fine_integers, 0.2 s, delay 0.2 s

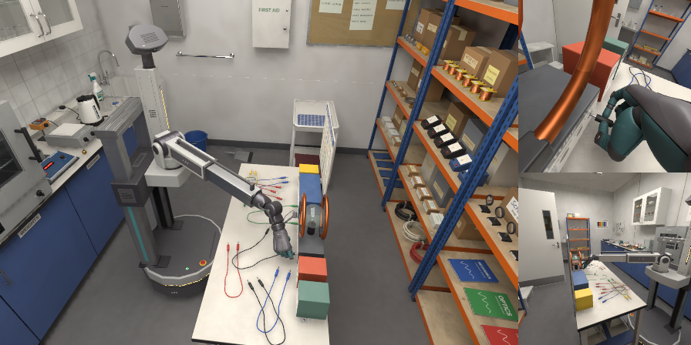R 750 -568 30, 38 0 -92, 0 -100 0, 0, tips 18 37 104, 22 56 102, 7 33 71, -8 29 65, -17 31 57. Base. Camera 645 -1469 1152, -4 81 -59, 100 6 1
74988,-56823,2984,-30784,11,-6156,0,1764,3653,10411,2188,5636,10244,713,3258,7112,-771,2925,6503,-1680,3111,5716,0,0,0

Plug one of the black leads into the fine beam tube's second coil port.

76627,-56634,2821,-30789,-49,-6143,34,2254,6053,8600,2402,3741,8717,715,3268,7085,-784,2906,6360,-1597,3147,5786,13,5,5
